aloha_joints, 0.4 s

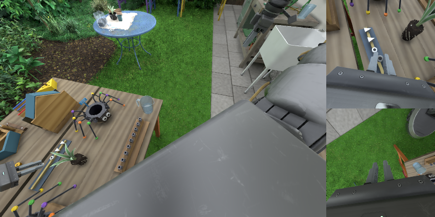R joints -15 129 -16 76 -56 48 -119, 395 -703 427, 12 7 -99, -54 84 0, 16. L joints 72 64 -119 64 -19 49 -143, 496 500 71, 21 -66 -72, -96 -28 -2, 17. Torso joints 835. Base. Camera 110 -35 717, 46 -28 -84, -51 -86 0
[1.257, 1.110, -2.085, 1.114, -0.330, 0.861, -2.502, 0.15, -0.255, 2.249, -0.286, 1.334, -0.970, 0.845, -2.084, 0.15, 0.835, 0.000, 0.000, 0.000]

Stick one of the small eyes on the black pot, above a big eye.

[1.568, 1.147, -2.186, 1.435, -0.542, 0.549, -2.639, 0.08, -0.255, 2.249, -0.286, 1.334, -0.970, 0.846, -2.083, 0.15, 0.835, 0.000, 0.000, 0.000]
